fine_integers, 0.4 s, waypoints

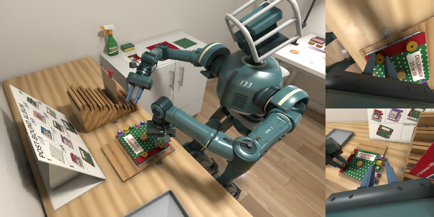R 516 -198 144, 67 47 -58, 58 -82 0, 28. L 489 16 52, 0 -1 -100, 86 -52 0, 24. Base. Camera 774 486 749, -39 -63 -67, -86 51 2
51649,-19790,14352,-24482,-7765,-12707,2823,48911,1643,5183,27314,15413,-68,2371,0,0,0

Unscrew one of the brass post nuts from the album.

51639,-19790,14358,-24481,-7766,-12710,2824,48912,1645,5273,20961,23360,-33,3872,-1,-2,0
